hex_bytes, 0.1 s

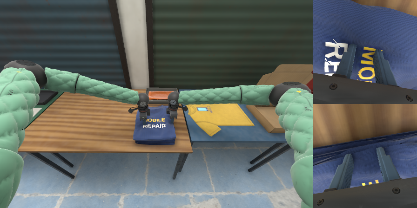R 116 655 554, 0 100 0, 2 0 -100, 40. L -88 651 534, 0 100 0, -3 0 100, 30. Base. Head 0 41. Camera 1515, 0 67 75, 100 0 0

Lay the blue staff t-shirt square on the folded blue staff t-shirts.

800800800800800800A2B800800800800800800B8F800800800800800
